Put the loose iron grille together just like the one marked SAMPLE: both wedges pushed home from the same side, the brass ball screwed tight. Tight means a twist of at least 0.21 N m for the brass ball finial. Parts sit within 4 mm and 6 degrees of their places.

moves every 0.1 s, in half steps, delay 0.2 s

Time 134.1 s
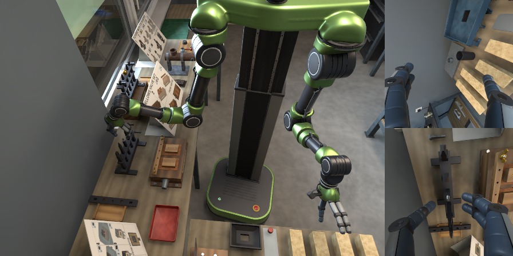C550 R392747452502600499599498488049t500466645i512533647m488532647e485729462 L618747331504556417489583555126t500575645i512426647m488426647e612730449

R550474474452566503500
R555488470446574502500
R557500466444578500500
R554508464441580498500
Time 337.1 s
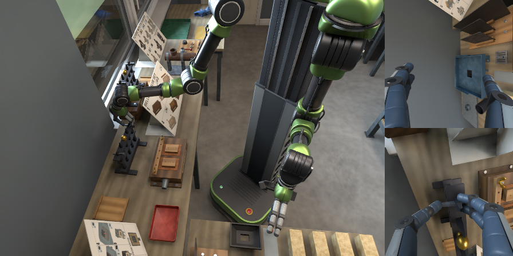C550 R392757476512599498597488480030t500479644i512524645m488527646e488696488 L555720323462556426518583553126t500575645i512426647m488426647e609703427

R502500498500494496500
R504498498500494498500
hold
R504498500500504500500t500516494i500495498m500479493
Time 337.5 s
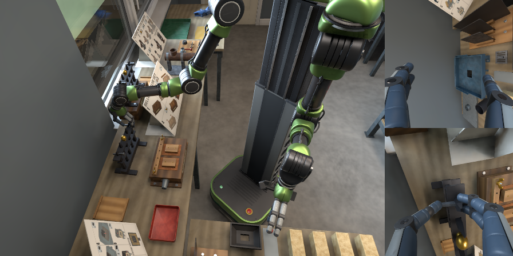C550 R392757476514599498597485483029t500479643i512523645m488527646e486695488 L555720323462556426518583553126t500575645i512426647m488426647e609703427

R504498500500508500500t500515495i500498499m500479494
R504498502500512500500
hold
R504498500500504500500t500513496i500499500m500480494
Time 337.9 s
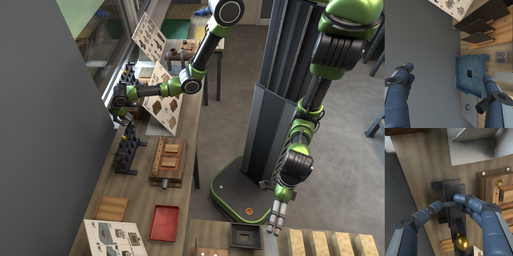C550 R392757476515599498597485482026t500480643i512517644m488528646e486695488 L555720323462556426518583553126t500575645i512426647m488426647e609703427

R504498500500500500500
hold
R504498500500500500500t500516495i500496499m500477493
hold
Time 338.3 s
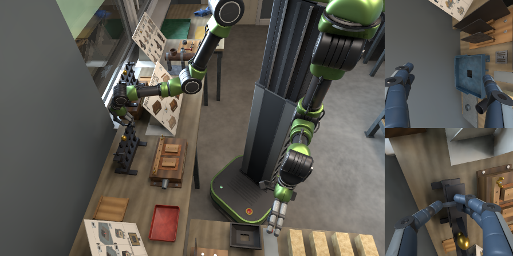C550 R392757476514599497597485480026t500480643i512518644m488528646e487695488 L555720323462556426518583553126t500575645i512426647m488426647e609703427

hold
Rt500514496i500498500m500479494 Lt500499500i500501500m500501500
Rt500507498i500499500m500490498 Lt500495500i500505500m500505500
Rt500500499i500500499m500500501
Rt500498500i500502500m500501500 Lt500495500i500505500m500505500
Rt500497500i500503500m500503500 Lt500495500i500504500m500504500
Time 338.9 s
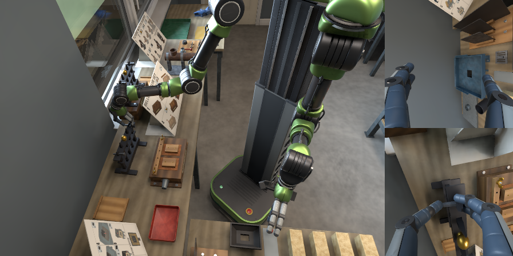C550 R392757476514599497597486481027t500480644i512518644m488529646e487695488 L555720323462556426518583553126t500574646i512428647m488428647e609703427

Rt500497500i500505500m500504499 Lt500495500i500505500m500505500
R502498498t500497500 Lt500496500i500504500m500504500
Ri500505501m500504500 Lt500496500i500504500m500504500
Ri500505501m500504500 Lt500496500i500504500m500504500
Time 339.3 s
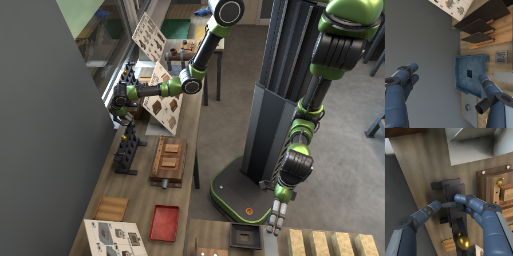C550 R392757476514599497597485480032t500476644i512519643m488531646e487695488 L555720323462556426518583553114t500566646i512435647m488435647e609703427

Ri500505501m500504500 Lt500496500i500504500m500504500
Ri500505501m500505500 Lt500496500i500504500m500504500
Ri500506501 Lt500496500i500504500m500504500
Lt500496500i500504500m500504500
Ri500506501 Lt500496500i500504500m500504500
Rm500505501 Lt500496500i500504500m500504500
Lt500496500i500504500m500504500
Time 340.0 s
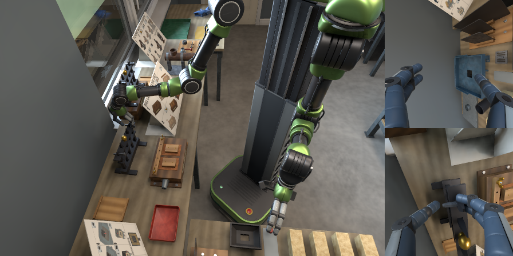C550 R392757476514599497597485480036t500474644i512522644m488533646e486695488 L555720323462556426518583553098t500558646i512443647m488443647e609703427

Lt500496500i500504500m500504500
Ri500505501 Lt500496500i500504500m500504500
Lt500496500i500505500m500505500
Lt500496500i500505500
Lt500496500i500505500m500505500
Lt500496500i500505500m500505500
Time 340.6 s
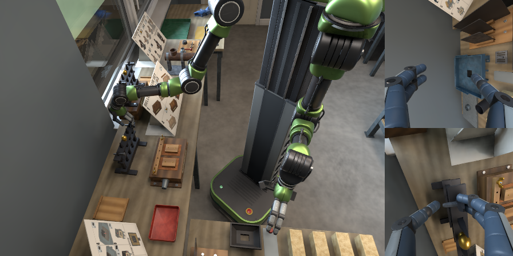C550 R392757476514599497597485480037t500474644i512523644m488533646e486695488 L555720323462556426518583553084t500551646i512450647m488450647e609703427

Ri500505502 Lt500496500i500505500m500505500
Lt500496500i500505500m500505500
Rm500505500 Lt500496500i500505500m500505500
Lt500495500i500505500m500505500
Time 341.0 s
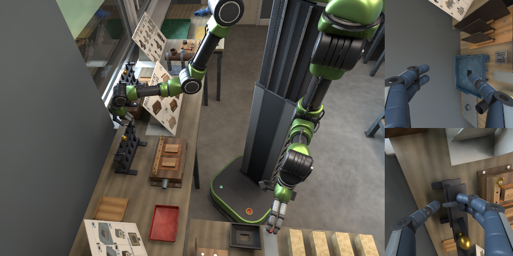C550 R392757476514599497597485480037t500474644i512523644m488533646e486695488 L555720323462556426518583553074t500546646i512456647m488455647e609703427

Lt500495500i500505500m500505500
Lt500495500i500505500m500505500
Ri500504500 Lt500495500i500505500m500505500
Lt500495500i500505500m500505500
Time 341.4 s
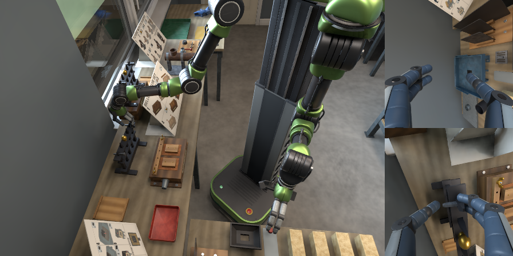C550 R392757476514599497597485480037t500474644i512524645m488534646e486695488 L555720323462556426518583553063t500541646i512461647m488461647e609703427

Lt500495500i500505500m500505500
Ri500503500 Lt500495500i500505500m500505500
Rm500506501 Lt500495500i500505500m500505500
Lt500495500i500505500m500505500
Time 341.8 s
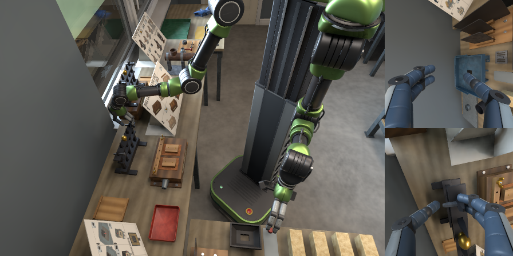C550 R392757476514599497597485480037t500474644i512524644m488534646e486695488 L555720323462556426518583553052t500535646i512467647m488466647e609703427

Lt500494500i500505500m500505500
Ri500502501 Lt500494500i500505500m500506500
Lt500494500i500505500m500505500
Lt500494500i500505500m500505500
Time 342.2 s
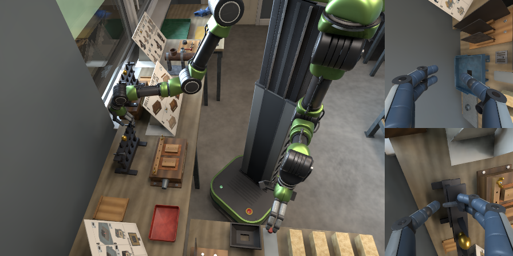C550 R392757476515599497597485480037t500474644i512524644m488534647e486695488 L555720323462556426518583553040t500529646i512472647m488472647e609703427

Ri500501500 Lt500494500i500505500m500506500
Lt500494500i500505500m500506500
Lt500494500i500505500m500506500
Lt500494500i500505500m500506500
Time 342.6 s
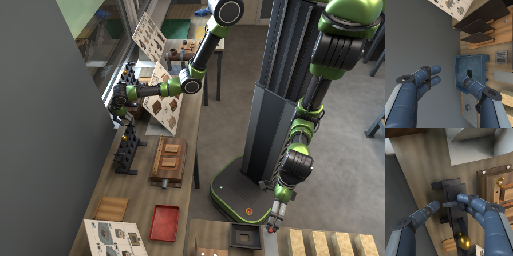C550 R392757476515599497597485480037t500474644i512524645m488534647e486695488 L555720323462556426518583553027t500522646i512478647m488478647e609703427

Ri500501500 Lt500494500i500506500m500506500
Lt500494500i500506500m500506500
Lt500494500i500506500m500506500
Lt500494500i500506500m500506500
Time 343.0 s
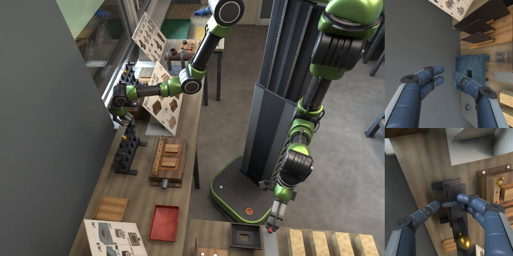C550 R392757476515599497597485480037t500474644i512524644m488533647e486695488 L555720323462556426518583553014t500515646i512484647m488485647e609703427

Ri500501500 Lt500494500i500506500m500506500
Ri500501500 Lt500494500i500506500m500506500
Ri500500499 Li500506500m500505500
Ri500500499 Lt500495498i500504498m500504498
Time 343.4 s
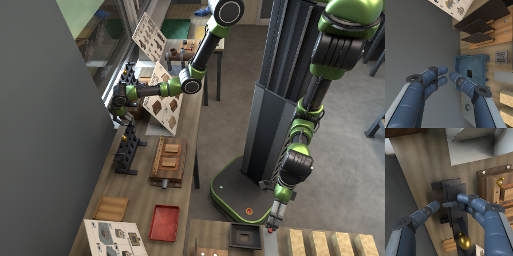C550 R392757476515599497597485480037t500474644i512524644m488533647e486695488 L555720323462556426518583553000t500508646i512490647m488491647e609703427

Ri500499500 Lt500487493i500510495m500511495
R506496497 Lt500484491i500513494m500514494
R506492497 Lt500474483i500521489m500522488
R504480498m500507500 Lt500481489i500516493m500516492
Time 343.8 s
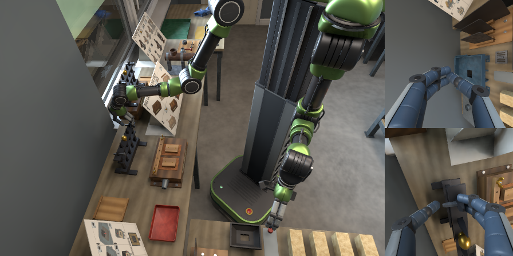C550 R392757476515599497597485480037t500474644i512523644m488533647e486695488 L555720323462556426518583553000t500503644i512496645m488496646e609703427

R504466498 Lt500491495i500507497m500508496
R504444498 Lt500499499i500501499m500502499
R504424498i500501500m500502500 Lt500503501i500498501m500498501
R502412500498506500500t500498501i500504501m500494500
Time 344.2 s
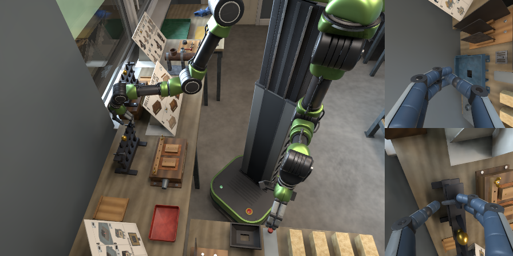C550 R392753476515599497597485480039t500474644i512522644m488538647e487695488 L555720323462556426518583553000t500501643i512497645m488498646e609703427

R500412502492516499500t500496501i500505501m500491500 Lt500501500i500499500m500499500
R498430502480538498500t500495501i500506502
R498454502465564496500t500496501
R496476500453584493500i500503501
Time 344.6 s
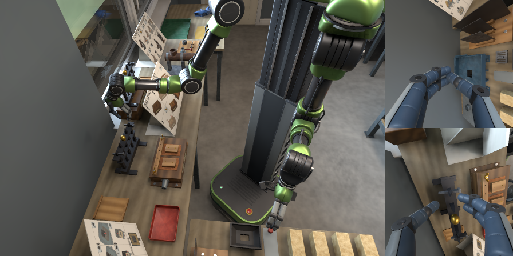C550 R392739476514599494596485475040t500472645i512526645m488533647e486695488 L555720322462556426518583553000t500503644i512496646m488496646e609703427

R494486501447598494500
R494490499447602492500 Lt500501500
R494490499447604492500i500501500
R492490497447604490500
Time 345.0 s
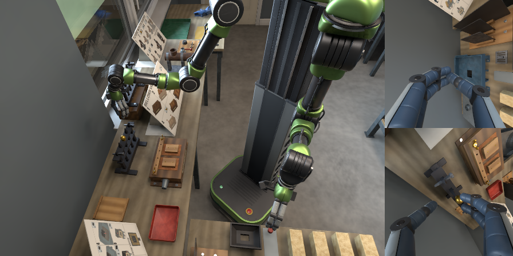C550 R391734475505592461571469437044t500469645i512529646m488531647e485694491 L555720323462556426518583553000t500503644i512495646m488496646e609703427

R490490497448606488500
R483484496450606485500
R479482496450606483500
R475478497452606481500
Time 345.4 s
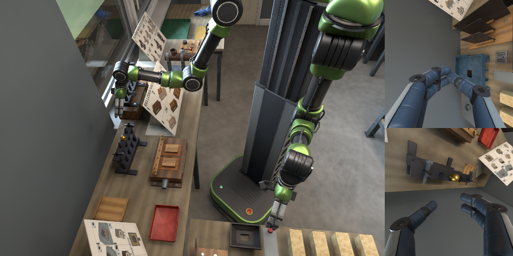C550 R388732473477576439520442421044t500469645i512530646m488531647e489696494 L555720323462556426518583553000t500504643i512496646m488496646e609703427

R475478497453606477500
R478480498455606473500 Lm500499500
R480484502455604471500
R489492507454604469500
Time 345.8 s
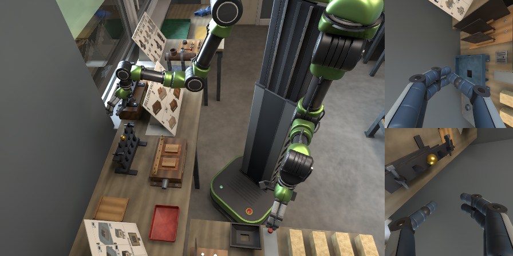C550 R383729473446563444466423446044t500469645i512530646m488531647e492697495 L555720323462556426518583553000t500504643i512496646m488496646e609703427

R497502510456604469500 Lt500501500
R506510513458604464500
R510516515458604462500
R511518513457604458500
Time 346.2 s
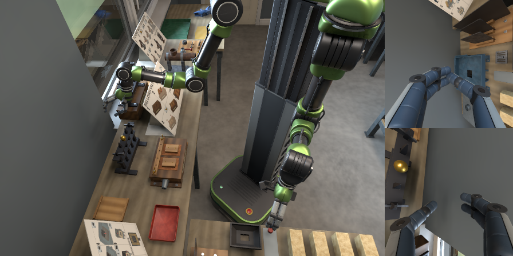C550 R380728474429563468433425501044t500469645i512530646m488531647e492698494 L555720323462556426518583553000t500504643i512496646m488496646e609703427

R511518511459602456500
R509516509459600454500
R507514509461600452500
R507514511460598450500
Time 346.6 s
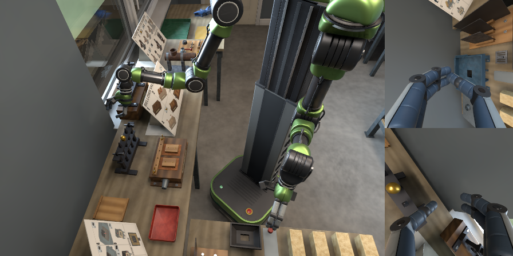C550 R382732477435576495437451561044t500469645i512530646m488531647e492697494 L555720323462556426518583553000t500504643i512496645m488496646e609703427

R505512511460596450500
R505510510465584456500
R503506508472564465500
R503502506481540478500
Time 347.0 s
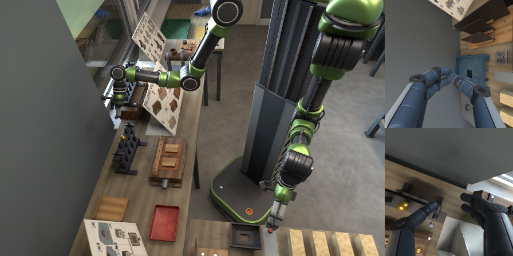C550 R383735479462592506476484596044t500469645i512530646m488531647e486695494 L555720322462556426518583553000t500504643i512496645m488496646e609703427

R504500504491520489500
hold
hold
R502498500
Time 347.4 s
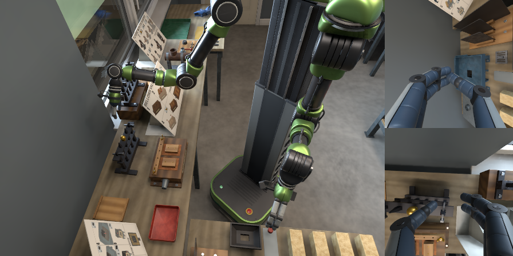C550 R383736480477597503498496600044t500469645i512530646m488531647e482693495 L555720323462556426518583553000t500504643i512496645m488496646e609703427

hold
R502498498 Li500501500
R503498494 B500500498
R503498490500498500500 B501500496
R504498483 B501500494
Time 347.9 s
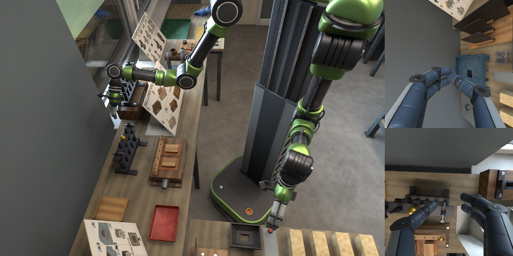C550 R383736480476597503498496600044t500469645i512530646m488531647e482693495 L555720323462556426518583553000t500504643i512496645m488496646e609703427

R503498475500496500500 B501499492
R503498470500496502500 B501499491
R504498467500494502500 B501499489
R504498461500494500500 B501500487
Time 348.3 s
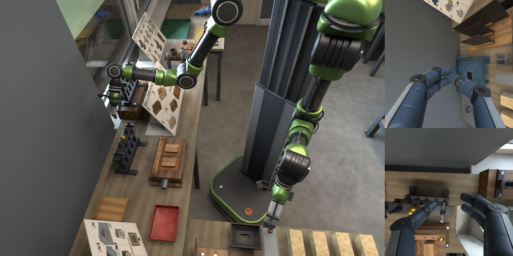C550 R383736480477597504499496600044t500469645i512530646m488531647e482693496 L551720323461556427519583553000t500504643i512496645m488496646e608703427

R505498455500492500500 B502499486
R504498449500492500500 B502499484
R506498445500492500500 B502499483
R506498441500492500500 B502499482
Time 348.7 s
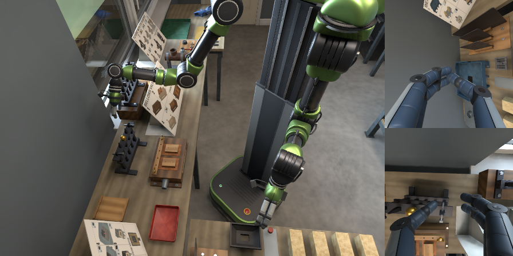C550 R383736481476597504499496600044t500469645i512530646m488531647e482693497 L545720324458556429521583552000t500504643i512496645m488496646e605703425

R505496437500490500500 B503499480
R505498435500490500500 B503499479
R504498431498488500500 B503499478
R506498427498488500500 B502498478
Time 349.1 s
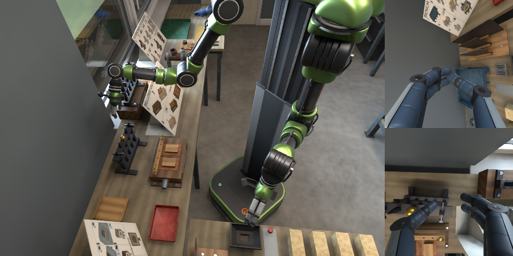C550 R383736481476597504499495600044t500469645i512530646m488531647e482692498 L535720326454556431524583551000t500504643i512496645m488496646e602703424

R508498427500488500500 B503498477
R508498425500488500500 B503499477
R506498423500488500500 B503499476
R505498421500488500500 B503499476
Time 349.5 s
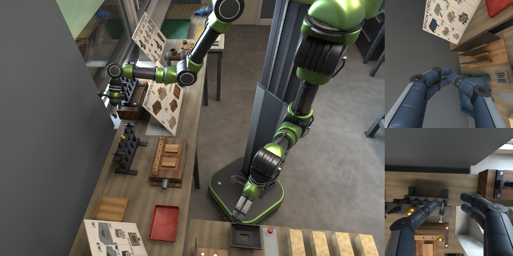C550 R383736481477597504499496600044t500469645i512530646m488531647e482692501 L525720329449556435528583549000t500504643i512496645m488496646e598703422

R507498421500488502500 B503499476
R508498423498488500500 B503498476
R508498423498488500500 B503498476
R506498425498488500500 B503499476
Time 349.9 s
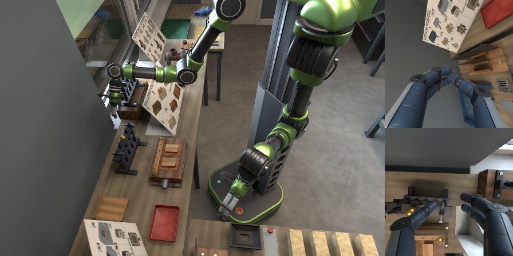C550 R383736481476597504499495600044t500469645i512530646m488531647e482691502 L513720332444556438531583547000t500504643i512496645m488496646e593703420

R506498427500488500500 B502499477
R506498427500490500500 B502498478
R506496429500490500500 B503499479
R505498433500490502500 B503499480
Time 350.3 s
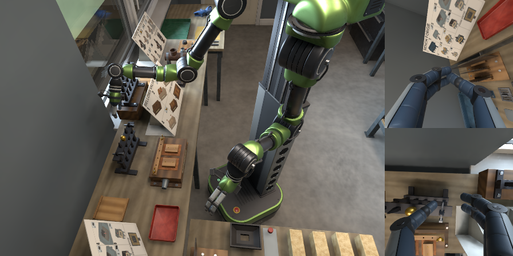C550 R383736481477597504499496600044t500469645i512530646m488531647e482690504 L502720337440556443534583545000t500504643i512496645m488496646e588703419

R505498437500490500500 B502499481
R505500439498490500500 B502499482
R506498445498492500500 B502499483
R504498449500492500500 B502499484
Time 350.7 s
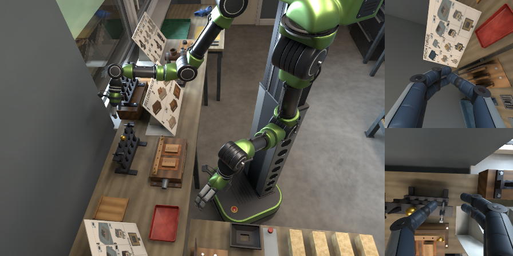C550 R383736480476597504499495600044t500469645i512530646m488531647e482689506 L493720342437556446537583543000t500504643i512496645m488496646e584703418

R503496455500492500500 Li500499500 B502499486
R504498459 B502499488
R504498463500494500500 B501499490
R505498469 B501500491
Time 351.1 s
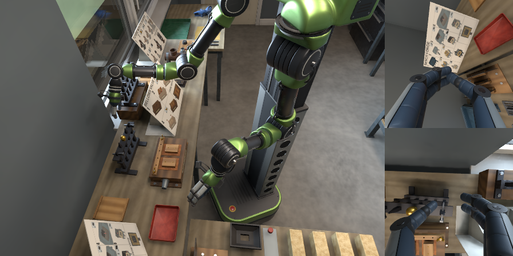C550 R383736480476597504498496600044t500469645i512530646m488531647e482688507 L487720346434556449539583541000t500504643i512496645m488496646e581703418

R504496477500496502500 Lm500500501 B501500493
R504498483 B501500495
R503498488 B500500497
hold
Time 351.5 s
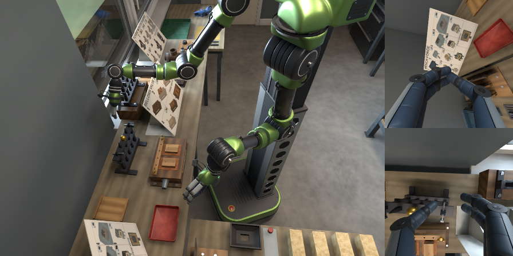C550 R383736480476597504498495600044t500469645i512530646m488531647e482687507 L483720348433556451540583540000t500504643i512496645m488496646e579703418

Lm500500499
Li500500501
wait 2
Rt500507500i500493500m500492500 L494504515500504500500t500501501m500499501
Rt500512500i500489500m500488500 L481510532500510502500t500506501i500496500m500495501
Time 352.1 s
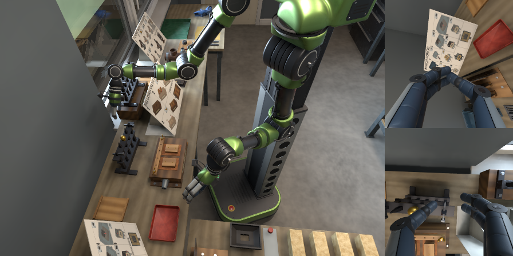C550 R384736479476597504499495600044t500469645i512530646m488531647e482687507 L483720348433556451540583540000t500504643i512496646m488496646e578703418

Rt500512500i500489500m500488500 L461520563500518502500t500511501i500491500m500490501
Rt500512500i500489500m500488500 L445526589498524504500t500513501i500490501m500489501
R502502500t500510500i500489500m500489500 L434532610498530504500t500508501
R502506502t500508497i500494498m500493498 L429536619498534504500
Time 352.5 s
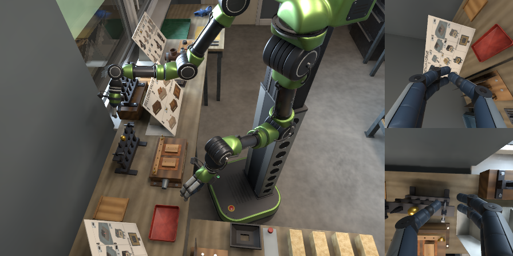C550 R383736479476597504499495600026t500479645i512521646m488521647e482687507 L480721353430556455542583538000t500509644i512493646m488493646e580703417

R502512502500502498500t500503500i500498500m500497500 L427538621498534504500m500499500
R500516502500502496500t500504499i500497499m500496499 L425538621498534504500
R500520502498502496500t500513495i500489497m500489496 L425536623498534504500t500499501
R500522502498502496500t500499500i500499500m500499500 L427536623499536506500
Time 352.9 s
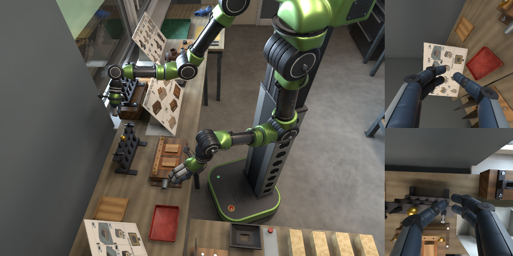C550 R384737479476597504499495600006t500489644i512513645m488512646e482687507 L467728373422554467546584528014t500517645i512486647m488485647e582703414

R500524502498502496500t500507497i500495498m500494498 L429536624499536506500t500499500
R500522502500502496500t500493503i500503502m500504502 L429534624499534506500t500499500m500501500
R500522502500502496500i500502502 L429534624499532506500
R500522502500502496500m500504502 L429534624499532508500
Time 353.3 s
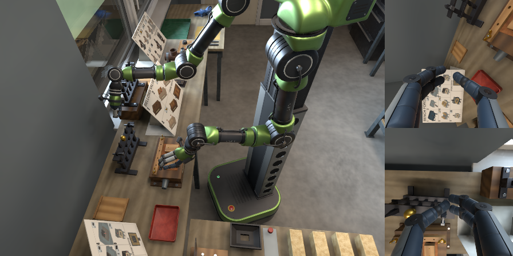C550 R383741479479598503500497600000t500493643i512508645m488507645e481686507 L453734395415551483548586517014t500516646i512486647m488485647e577704410

R500524502498502496500 L429534624499532508500
R502524502 L429532626499532508500
R502522502498502496500 L429532626497532508500
R502522502500504496500 L431530626497532510500
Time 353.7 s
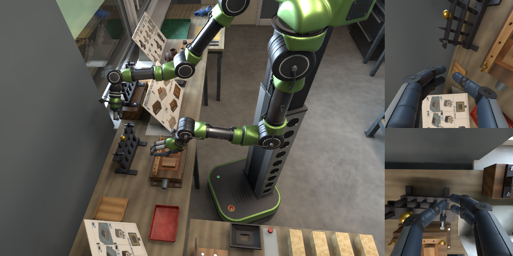C550 R383745480482598503501497600004t500489645i512510647m488510646e479685507 L440741417412547499547588507013t500516646i512486647m488486647e567704409

R500520502 L431530626497532510500
R502520502500502498500 L433530626497530510500
R504518500 L437528622497528508500
R506516499 L440526609497526508500
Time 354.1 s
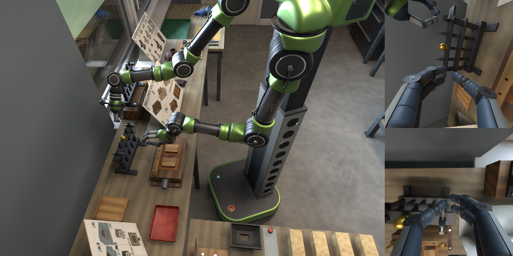C550 R383750480484599503503498600004t500489645i512510647m488510647e478684507 L427746440410542515542591497012t500515646i512486647m488486647e554703412

R506514499500500498500 L447522582499520506500
R508514499 L454520553498512504500
R506514497 L461518530
R506514497 L466516516
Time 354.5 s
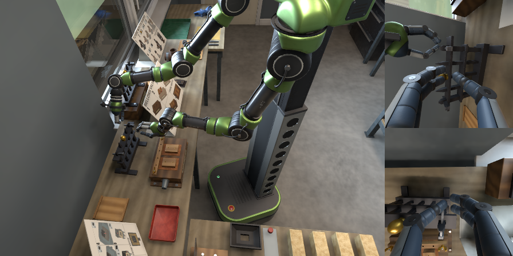C550 R383753480485599503503498600004t500489645i512510647m488510647e477684507 L415752460412538527536593489012t500515646i512486647m488486647e539700418

R506512497 L469516509
R506512497500500500500 L471516507
R506508497 L477512507
R506506499 L484506504
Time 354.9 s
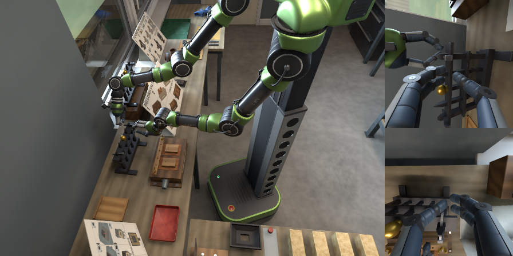C550 R383756480486599503503498600004t500489645i512510647m488510647e477683507 L408755464412537529535593488012t500515646i512486647m488486647e531696422

hold
hold
L504500498
hold
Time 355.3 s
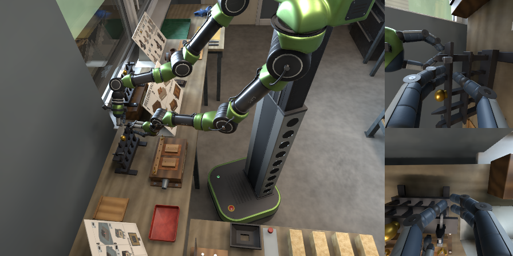C550 R384758480486599502503498600004t500489645i512510647m488510647e477683507 L405757465412537529535593488012t500515646i512486647m488486647e526693423

hold
L502498500
R502498498
hold
hold
